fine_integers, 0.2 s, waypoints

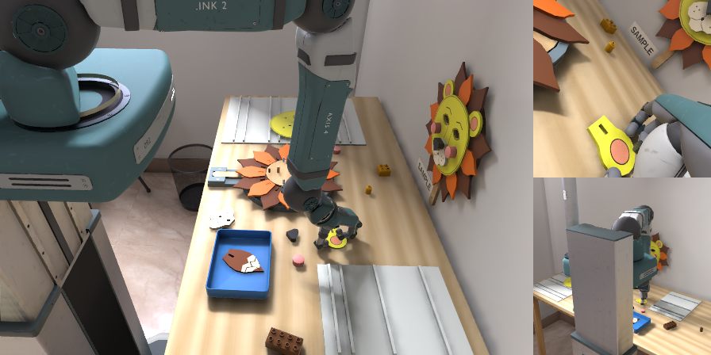R 464 200 -2, 0 -1 -100, 90 43 -1, 28, tips 16 17 107, 16 77 107, 6 43 70. Base. Camera 318 -428 695, -3 78 -62, 100 4 0
46362,20046,-161,16799,26499,-169,2824,1609,1701,10700,1628,7701,10725,637,4349,7034,0,0,0

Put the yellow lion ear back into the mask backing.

46364,20057,-72,16800,26506,-183,1339,1662,2013,10612,1701,7211,10636,636,4347,6905,-5,0,-3
